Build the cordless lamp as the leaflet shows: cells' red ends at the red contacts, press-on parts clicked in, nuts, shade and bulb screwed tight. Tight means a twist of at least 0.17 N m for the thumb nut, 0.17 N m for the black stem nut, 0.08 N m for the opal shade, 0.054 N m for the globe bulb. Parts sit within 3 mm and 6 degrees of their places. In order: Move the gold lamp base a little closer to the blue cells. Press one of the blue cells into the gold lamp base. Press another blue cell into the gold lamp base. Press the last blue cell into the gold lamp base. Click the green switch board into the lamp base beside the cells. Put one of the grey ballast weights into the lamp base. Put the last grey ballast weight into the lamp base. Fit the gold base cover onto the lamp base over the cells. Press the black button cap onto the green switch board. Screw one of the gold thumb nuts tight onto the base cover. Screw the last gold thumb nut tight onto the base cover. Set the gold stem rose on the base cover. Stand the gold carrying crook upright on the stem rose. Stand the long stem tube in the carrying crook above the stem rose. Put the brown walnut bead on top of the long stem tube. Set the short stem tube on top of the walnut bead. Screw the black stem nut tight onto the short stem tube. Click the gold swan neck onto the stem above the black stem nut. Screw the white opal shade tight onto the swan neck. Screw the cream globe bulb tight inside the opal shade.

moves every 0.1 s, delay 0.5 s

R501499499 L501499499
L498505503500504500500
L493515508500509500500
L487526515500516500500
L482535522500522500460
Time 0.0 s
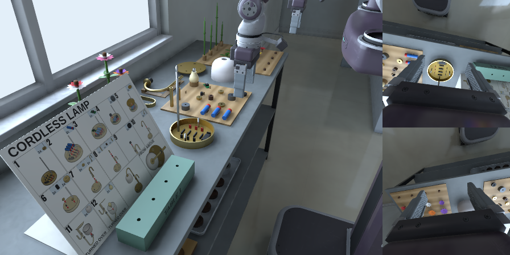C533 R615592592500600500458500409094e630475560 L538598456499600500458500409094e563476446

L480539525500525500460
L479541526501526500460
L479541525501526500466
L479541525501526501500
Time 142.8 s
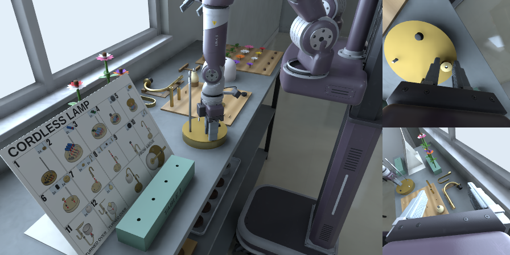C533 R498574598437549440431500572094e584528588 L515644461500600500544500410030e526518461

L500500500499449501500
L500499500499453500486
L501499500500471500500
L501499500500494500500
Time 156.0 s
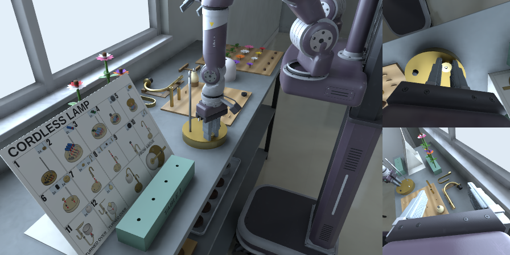C533 R498574598437549440431500572094e584528588 L515645461499600500422500438023e525518461

hold
hold
L501494500
L501486502
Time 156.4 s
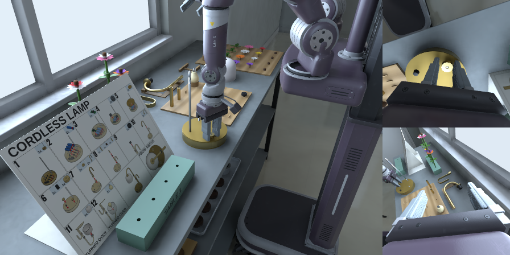C533 R498574598437549440431500572094e584528588 L515645461499600500421499438032e525519461

L503482509500497499500
L505483519500492500500
L507487530500488500500
L509491539500485500507
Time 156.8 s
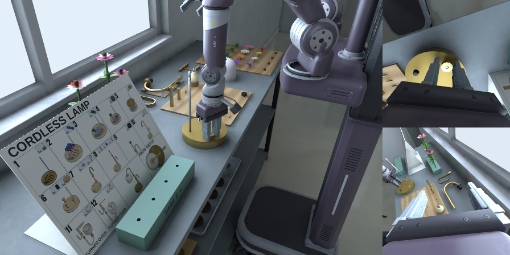C533 R498574598437549440431500572094e584528588 L515645461499600500421499438032e525519461

L510497544500483500500
L511501545500482500500
L511503546500481500500
L511503546500481500500
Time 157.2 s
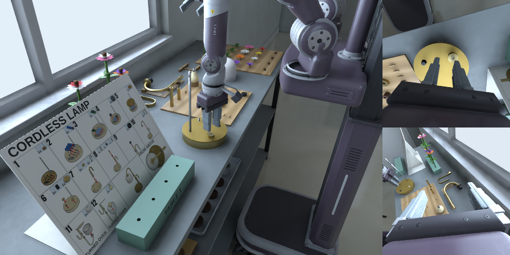C533 R498574598437549440431500572094e584528588 L516638467499600500426499432032e526512465

L511502546500481500500
L509501547500481501500
L508500548500481501500
L508500548500481500500
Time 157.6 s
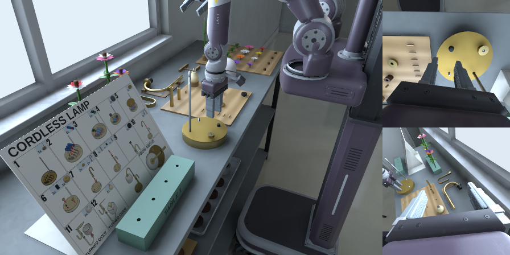C533 R498574598437549440431500572094e584528588 L520636486500600500446500416039e530510481

L509501548501482500500
L509501547501482500500
L509501547501481500500
L509501547501481500500
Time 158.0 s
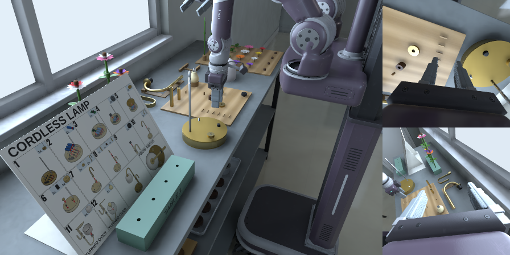C533 R498574598437549440431500572094e584528588 L524637507500600499472499404039e535511497

L509501547501482500500
L508502545501483500500
L507505539501484500500
L506508530501487500500
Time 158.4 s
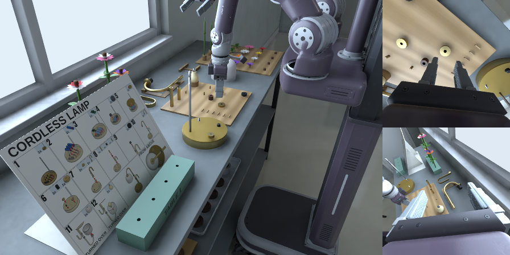C533 R498574598437549440431500572094e584528588 L527638528500600499499499400039e542514510

L503510517
L501511505501498500500
L500507500
hold
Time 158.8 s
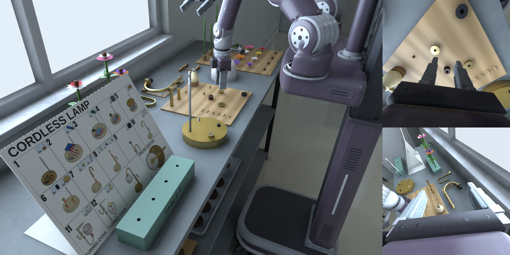C533 R498574598437549440431500572094e584528588 L531639548500600499526499403039e548519520

hold
L501499499
hold
hold
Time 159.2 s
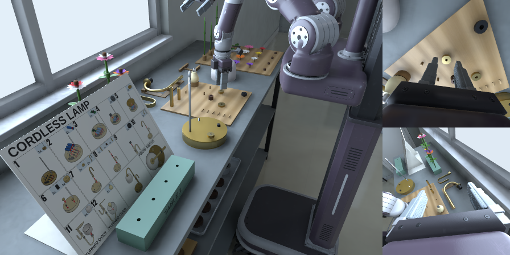C533 R498574598437549440431500572094e584528588 L532643554500600499534499406039e550525525

hold
L500499498
hold
hold
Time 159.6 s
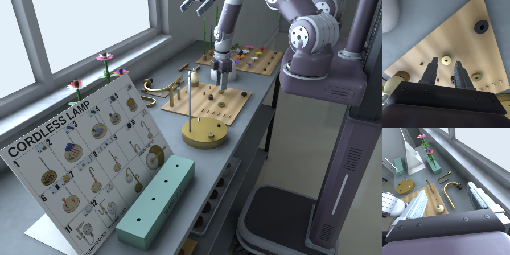C533 R498574598437549440431500572094e584528588 L532643554500600500534500406039e549525525

hold
L501507499
L501514499501499501500
L501515499
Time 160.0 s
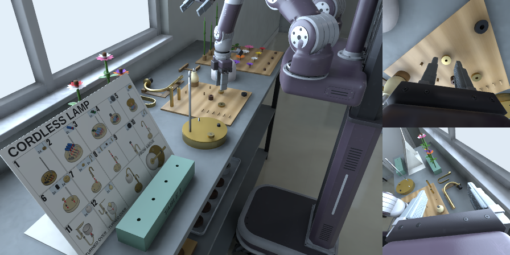C533 R498574598437549440431500572094e584528588 L532643554500600500534500406039e549525525

L501512498
L501506498
hold
hold
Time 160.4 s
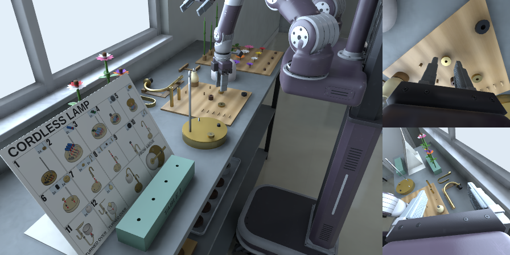C533 R498574598437549440431500572094e584528588 L532647554500600500535500406039e549528526

L500499499500500500478
hold
hold
hold
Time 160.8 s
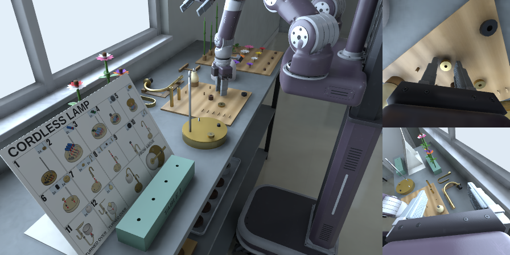C533 R498574598437549440431500572094e584528588 L532650554499600501535501406039e548530527

hold
hold
L500489498
L499479494500496500500
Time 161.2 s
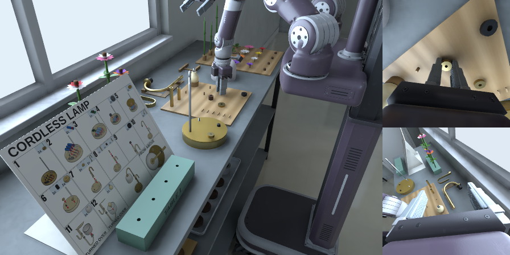C533 R498574598437549440431500572094e584528588 L532650554500600500535501406023e548530527

L494477480500483500500
L488481465500470500500
L484485457500463500500
L482489453499460500500
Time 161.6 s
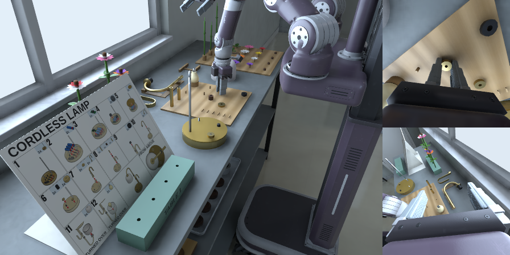C533 R498574598437549440431500572094e584528588 L532648554499600501535501406023e549529526

L482491452499458500500
L483491453499458500500
L483490453499458500500
L483490453499458500500
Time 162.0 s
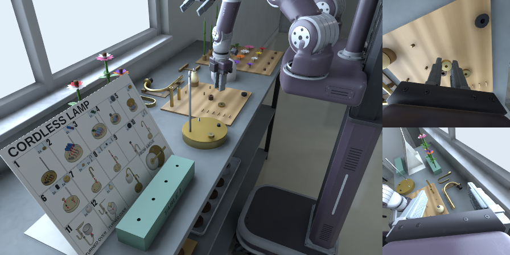C533 R498574598437548440431500572094e584528588 L527640542499600501568501427023e545519517

L483491452499459500500
L482491452499459501500
L482491453499458501500
L483491454499459500500
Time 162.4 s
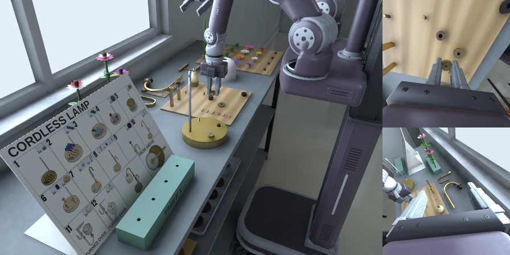C533 R498574598437549440431500572094e584528588 L519636521500600501598500482023e538513505

L485495459499464500500
L488501467499471500500
L493507481499483500500
L498510493499494500500
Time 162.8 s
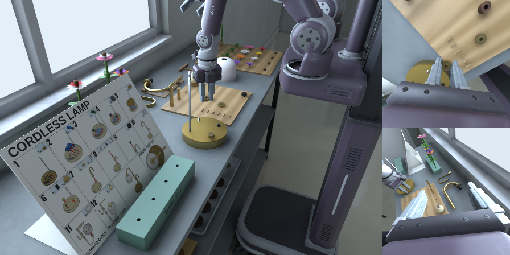C533 R498574598437549440431500572094e584528588 L511632501499600501590500543023e533509490

L500507499
L500502500
hold
hold
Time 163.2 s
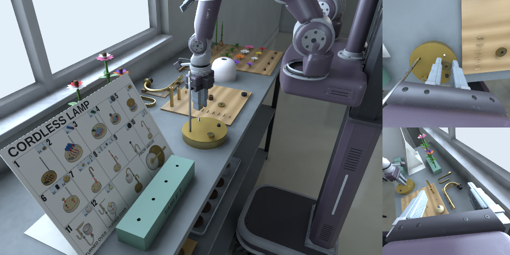C533 R498574598437549440431500572094e584528588 L506632487500600501566500575023e530509481

L501500501
L500502502
L500507502
L501512501
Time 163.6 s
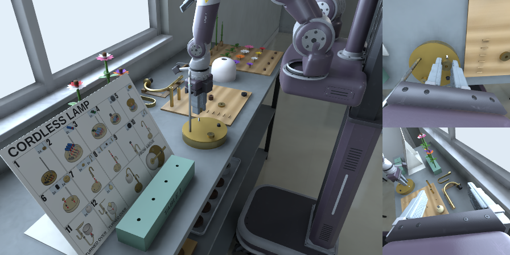C533 R498574598437549440431500572094e584528588 L506635487500600500564500577023e527511480

L501512500
L501510499
L501508499
L501507499
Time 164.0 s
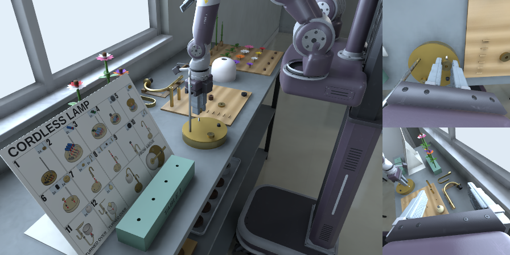C533 R498574598437549440431500572094e584528588 L506636487500600500564500577023e527512481

L501506500
L501504500
hold
L500502500
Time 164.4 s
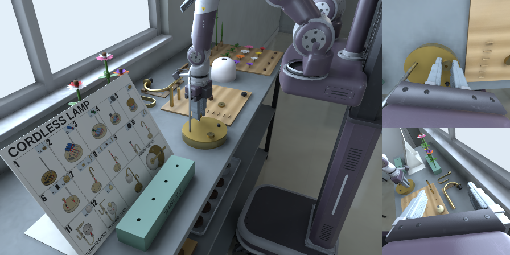C533 R498574598437549440431500572094e584528588 L506641487500600500564500577023e524516482

hold
hold
L500502500500521501500
L501502500500543500500
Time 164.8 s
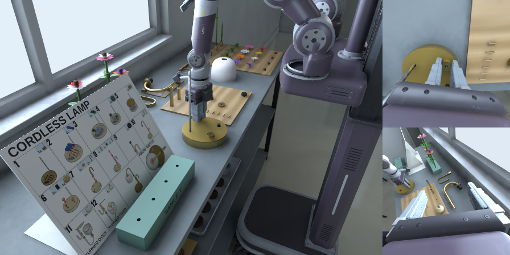C533 R498574598437549440431500572094e584528588 L506643487500600500564500577023e523518482

L501502500501551500500
L501502501501552500500
L502502500500552500500
L502501500500552499500
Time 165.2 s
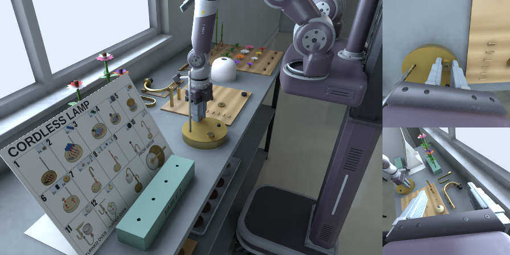C533 R498574598437549440431500572094e584528588 L506643487500600500567500574023e523518482

L502501500500552499500
L502501500500552499500
L503501500500552499500
L503501500500552499500
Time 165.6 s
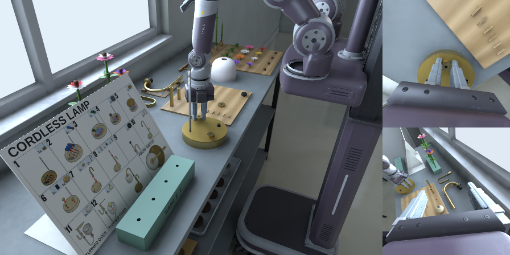C533 R498574598437549440431500572094e584528588 L506643487499600500600501507022e523518482

L503501500500552499500
L503501499500552499500
L503501499500552499500
L503501499500552499500
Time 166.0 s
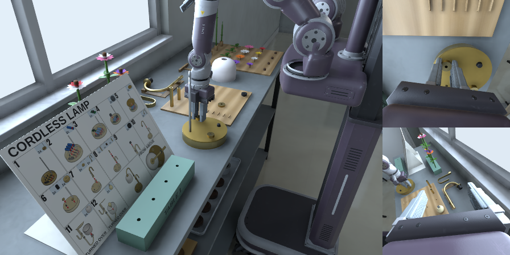C533 R498574598437549440431500572094e584528588 L506643487499600500576501435022e523518482

L503501499500552499500
L503501499500552499500
L503501498499552499500
L503501498499552499500
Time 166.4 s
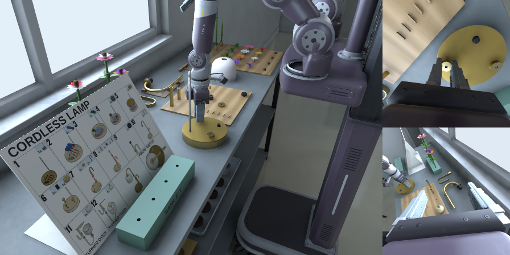C533 R498574598437549440431500572094e584528588 L506643487499600500499500400022e523518482

L503501498500552499500
L502501498500552499500
L502501498499552499500
L502502498499548499500
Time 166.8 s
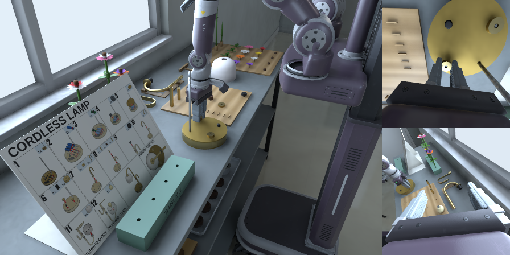C533 R498574598437549440431500572094e584528588 L506643487499600500435499424022e523518482

L502501498500530499500
L502501498500511499500
hold
hold
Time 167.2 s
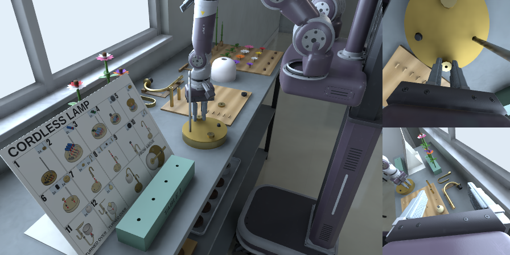C533 R498574598437549440431500572094e584528588 L506644487499600500400499501022e522518482

L502501499500500499510
L502500499500496499508
L501499499499478500500
L501498500499459500500
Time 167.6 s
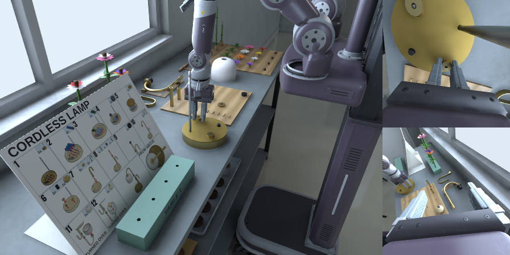C533 R498574598437549440431500572094e584528588 L506644487499600500404499528022e522518482

L501499500500450500500
L501499500500449500500
L501499500500449500500
L501499499500449501500
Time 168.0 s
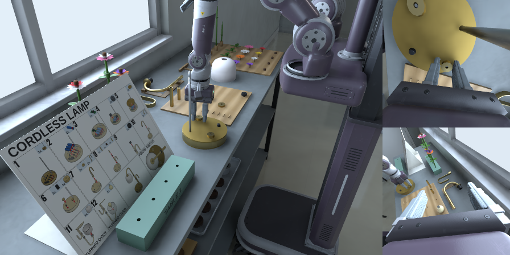C533 R498574598437549440431500572094e584528588 L506644487499600500401500514030e522518482

L500499499499448501500
L501499500500448500500
L501500500500448500500
L500500499500449500500
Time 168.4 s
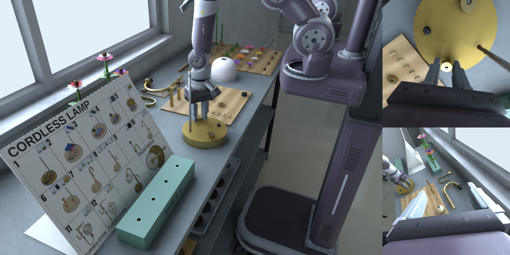C533 R498574598437549440431500572094e584528588 L506644487500600500414500449030e522518482

L500499500500449500500
L501499500500448501500
L502499499500448501500
L502499499500449500500
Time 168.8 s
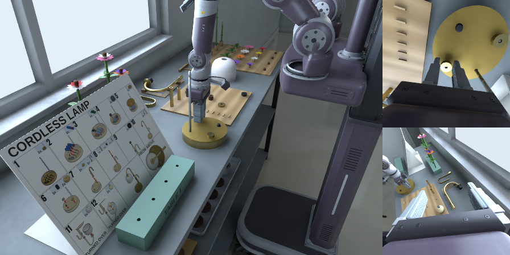C533 R498574598437549440431500572094e584528588 L506644487500600500485500401030e523518482

L501499500500449500500
L500500500500449500500
L500500500500449500500
L501499499499449500500
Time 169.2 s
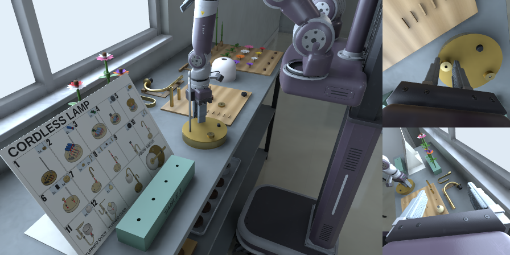C533 R498574598437549440431500572094e584528588 L506644487499600500551500414030e523518482

L501499499499448501500
L501499500500452501486
L501499500500470500500
L500499499500493500500
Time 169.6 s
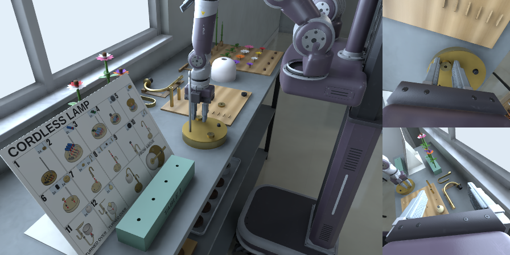C533 R498574598437549440431500572094e584528588 L506644487500600500597500475030e523519482

L501499499500520500500
L501500499500542500500
L501500499500551500500
L501500499500552500500
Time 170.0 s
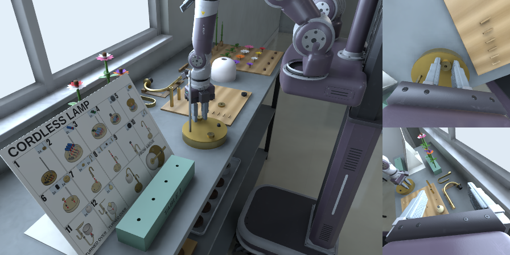C533 R498574598437549440431500572094e584528588 L506644487500600500589500545022e523519482

L501500499501551499500
L501500499500551499500
L501500499500552500500
L501500499500552499500
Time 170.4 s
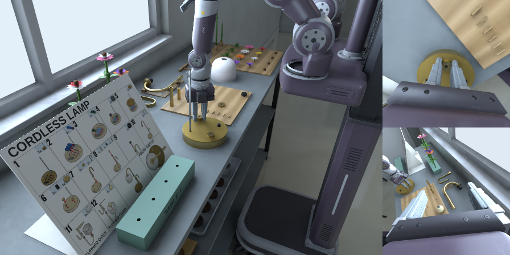C533 R498574598437549440431500572094e584528588 L506644487499600499600501498022e523519482

L501500499500551499500
L502500499500551499500
L502500499500552499500
L502500499500552499500
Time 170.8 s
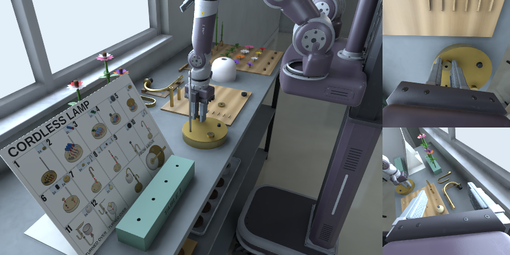C533 R498574598437549440431500572094e584528588 L506644487499600500576500435022e523518482

L502500498500551499500
L502500498500551499500
L502500498500551499500
L502500498500552499500
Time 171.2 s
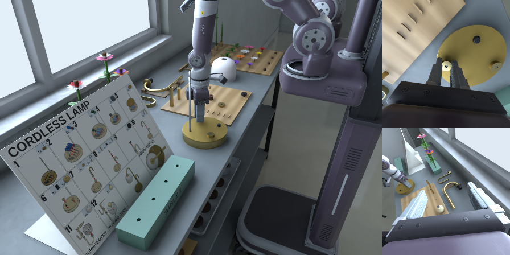C533 R498574598437549440431500572094e584528588 L506644487499600500498500400022e523518482

L501500498500552499500
L501500498500551499500
L501500498500551499500
L501500498500548499500
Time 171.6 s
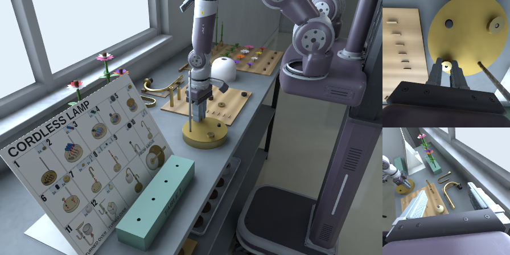C533 R498574598437549440431500572094e584528588 L506644488499600500435499424022e523518482

L501500498500530499500
L501500498500510500500
hold
hold
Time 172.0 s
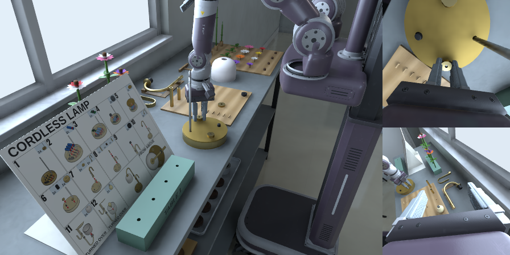C533 R498574598437549440431500572094e584528588 L506644488499600500400499492022e522518483

L501500498500499500510
L501500498500496500508
L500499498500478500500
L500499499499458500500
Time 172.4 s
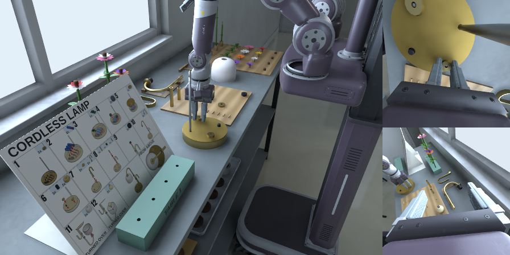C533 R498574598437549440431500572094e584528588 L506644488499600500404499528022e522518482

L501499500499449500500
L501499500500448500500
L500499500500449501500
L500499500500448501500
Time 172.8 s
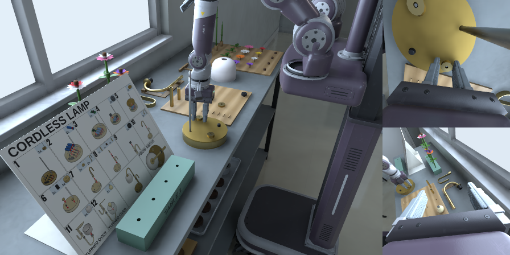C533 R498574598437549440431500572094e584528588 L506644487499600500402499522030e522519482

L501499500500448500500
L501500499500449500500
L501500499500449500500
L501499499500448500500
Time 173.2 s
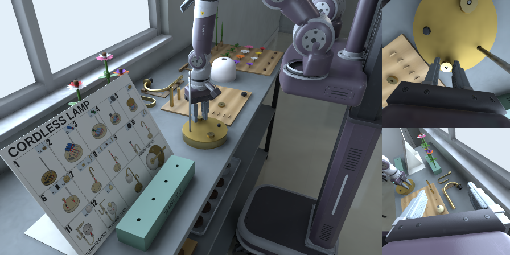C533 R498574598437549440431500572094e584528588 L506644487500600500419499441030e523519482

L500499500499449500500
L500499500499449501500
L501499500500448501500
L501499500500448500500
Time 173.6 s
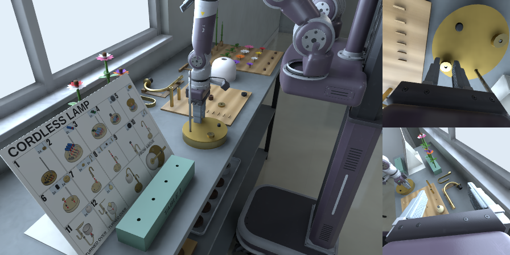C533 R498574598437549440431500572094e584528588 L506644487500600500475500403030e523519482

L501499499500449500500
L501499499500448501500
L501499500500448501500
L501500500500449500500
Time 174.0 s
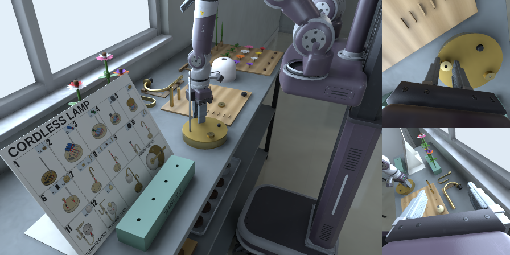C533 R498574598437549440431500572094e584528588 L506644487500600500559500419030e523519482

L501500499500449500500
L501499499499453500486
L501499500500470500500
L501499500500493501500
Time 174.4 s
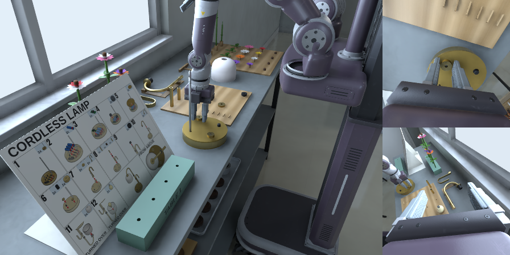C533 R498574598437549440431500572094e584528588 L506644487499600500597500475030e523519482

L500499500500520501500
L500499500500542500500
L500499500500550500500
L501499500501552500500
